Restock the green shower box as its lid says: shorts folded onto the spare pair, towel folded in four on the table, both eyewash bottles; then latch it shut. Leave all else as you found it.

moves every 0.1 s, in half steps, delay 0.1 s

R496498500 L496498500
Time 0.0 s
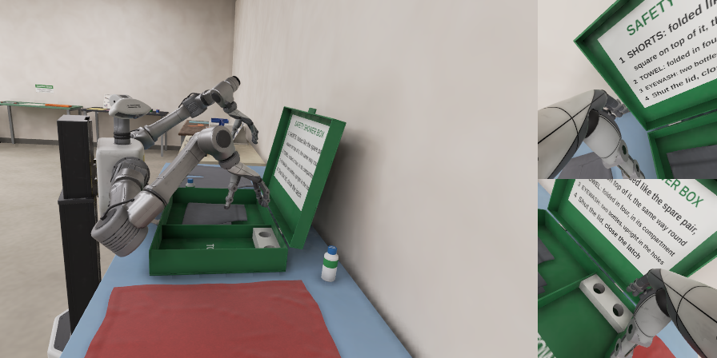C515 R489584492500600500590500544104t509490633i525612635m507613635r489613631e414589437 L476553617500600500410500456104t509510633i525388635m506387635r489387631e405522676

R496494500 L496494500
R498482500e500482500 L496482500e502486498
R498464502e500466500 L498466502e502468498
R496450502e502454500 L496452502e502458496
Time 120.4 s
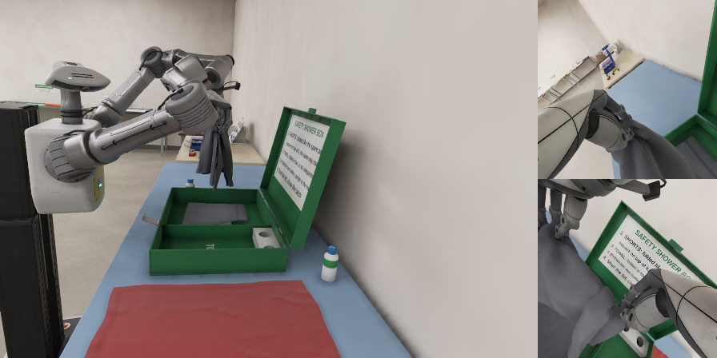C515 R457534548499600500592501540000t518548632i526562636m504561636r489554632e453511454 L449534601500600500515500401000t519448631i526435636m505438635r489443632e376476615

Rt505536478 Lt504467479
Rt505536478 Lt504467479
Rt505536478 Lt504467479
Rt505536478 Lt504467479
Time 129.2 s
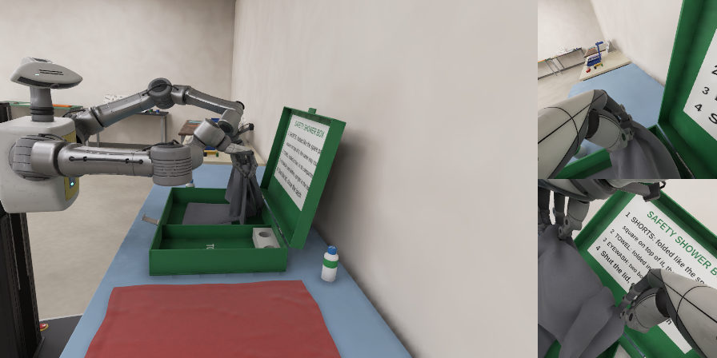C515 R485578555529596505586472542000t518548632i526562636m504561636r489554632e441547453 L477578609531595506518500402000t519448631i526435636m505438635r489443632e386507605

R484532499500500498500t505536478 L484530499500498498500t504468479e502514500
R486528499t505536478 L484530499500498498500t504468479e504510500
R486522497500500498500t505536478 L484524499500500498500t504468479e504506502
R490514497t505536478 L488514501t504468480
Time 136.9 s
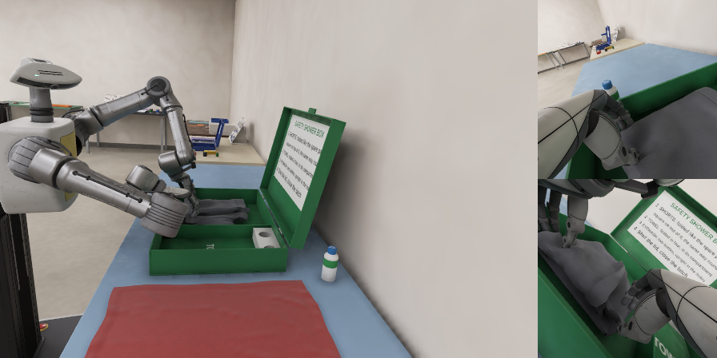C515 R431620542530595505586470542030t515528634i525574635m506574635r489574632e437582452 L422620597534594506518500402042t513481634i525423635m507423635r488422632e382506610

R499466490t500499500 L498468498t500498500r500500499
R500466494500500504500t500497500i500503500m500503500r500503500e493514488 L498468500500502502500
R504466494498500508500t500499500i500501500m500501500r500501500e477566487 L502466502500506506500i500499500m500499500r500499500
R508466494499500510500t500497500i500503500m500503500r500503500e473576492 L504466502500508508500i500498500m500498500r500498500
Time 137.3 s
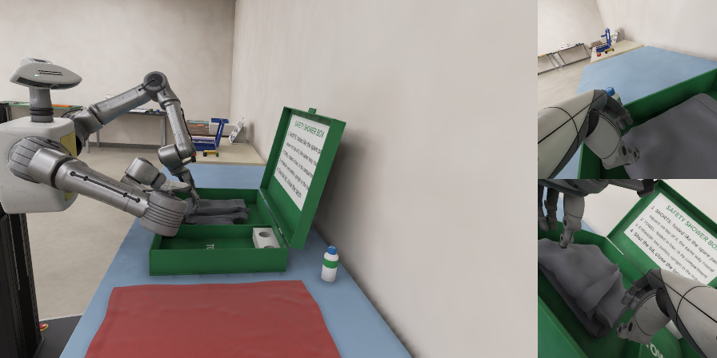C515 R431612540528596505586472542035t514525634i525577635m506577635r489577632e437580450 L422612597533594506517500401042t514480634i525422635m507422635r488422631e379501611

R512464493498500508500t500499500i500501500m500501500r500501500e484548497 L506464502500508508500i500497500m500497500r500497500
R516460493498500508500t499497500i500503500m500503500r500503500e496510498 L508460502500508508500
R518456495500500508500t500499500i500501500m500501500r500501500e506482492 L510456503500506508500t500501500i500498500r500498500
R520452497500500508500t499497500i500503500m500503500r500503500 L512454503500508508500m500499500
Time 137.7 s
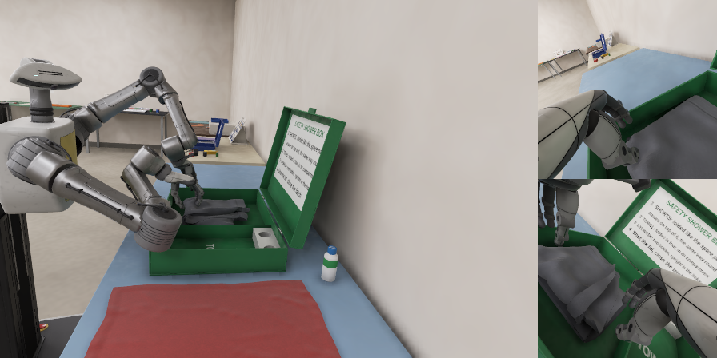C515 R434604539521598504588479543040t514523634i525579635m507579635r489580632e434590449 L424604597527596504511501401045t514479634i525419635m507419635r488419631e375496612

R522452497499500510500t500499500i500501500m500501500r500500499e513452489 L514454503500508508500t500502500i500499500r500498500
R524450499499500510500t499497500i500503500m500503500r500503500e519426481 L516450505500506506500i500499500m500499500
R528448498500502508500t500499500i500501500m500501500r500501500e517418479 L516448505500506506500i500499500m500499500
R528444498501500510500t499497500i500503500m500503500r500503500e511434481 L518446505500508508500t500501500i500499500m500498500r500499500
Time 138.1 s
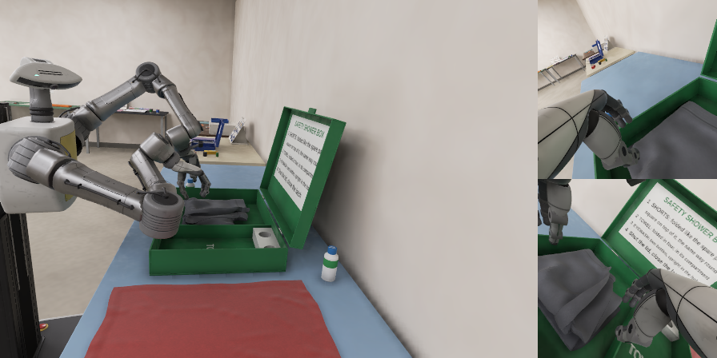C515 R439594538514599504589486543045t514521634i525581635m507582635r489582631e437579446 L427594598521598503506502400047t513481634i525418635m507418635r488417631e370492614

R528444498501500510500 L518446505500508508500
R520462499500500506500r500502500 L512462503
R508484500
Rt500499500
